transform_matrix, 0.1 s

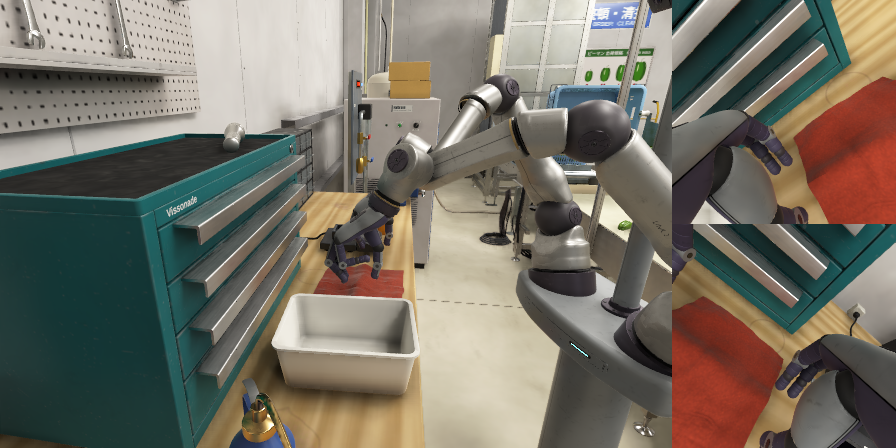R 535 -207 88, -16 1 -99, 94 -31 -15, 48, tips 17 19 137, 25 83 138, 5 84 138, -11 30 88. L 609 -18 95, -11 9 -99, -96 24 13, 47, tips 17 -19 137, 25 -83 138, 5 -83 137, -11 -31 88. Camera 747 703 464, -12 -94 -33, -99 12 -1
right matrix: 0.310 0.937 -0.159 0.535 0.950 -0.312 0.014 -0.207 -0.037 -0.155 -0.987 0.088; gripper: 0.048; thumb: 0.017 0.019 0.137; index: 0.025 0.083 0.138; middle: 0.005 0.084 0.138; ring: -0.011 0.030 0.088
left matrix: -0.248 -0.963 -0.106 0.609 -0.967 0.239 0.094 -0.018 -0.065 0.125 -0.990 0.095; gripper: 0.047; thumb: 0.017 -0.019 0.137; index: 0.025 -0.083 0.138; middle: 0.005 -0.083 0.137; ring: -0.011 -0.031 0.088

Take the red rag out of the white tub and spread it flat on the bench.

right matrix: 0.304 0.947 -0.104 0.544 0.952 -0.305 0.004 -0.207 -0.028 -0.100 -0.995 0.075; gripper: 0.049
left matrix: -0.279 -0.958 -0.066 0.612 -0.959 0.275 0.068 -0.025 -0.047 0.082 -0.995 0.080; gripper: 0.048; index: 0.025 -0.084 0.138; middle: 0.005 -0.083 0.138
